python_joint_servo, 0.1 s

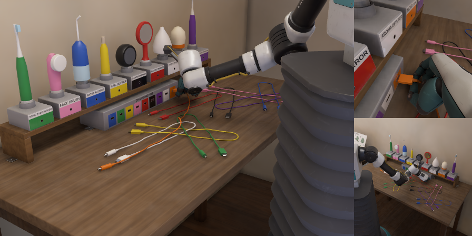R joints -2 39 65 -7 -69 143, 311 -687 17, 39 -33 -86, -65 -76 0, 0, tips 17 41 104, 20 49 107, 7 45 63, -10 42 56, -22 42 51. Torso joints 427. Base. Camera 447 792 533, -8 -92 -38, -100 9 -1
arm.servo_j([-0.031, 0.688, 1.141, -0.129, -1.201, 2.498])
arm.gripper.move(0.000)
arm.move_thumb(0.017, 0.041, 0.104)
arm.move_index(0.020, 0.049, 0.107)
arm.move_middle(0.007, 0.045, 0.063)
arm.move_ring(-0.010, 0.042, 0.056)
arm.move_little(-0.022, 0.042, 0.051)
torso.move(0.427)
base.move(0.000, 0.000, 0.000)

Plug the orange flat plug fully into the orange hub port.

arm.servo_j([-0.017, 0.687, 1.132, -0.129, -1.201, 2.487])
arm.move_thumb(0.020, 0.055, 0.096)
arm.move_index(0.023, 0.034, 0.097)
arm.move_middle(0.007, 0.045, 0.064)
arm.move_ring(-0.010, 0.043, 0.056)
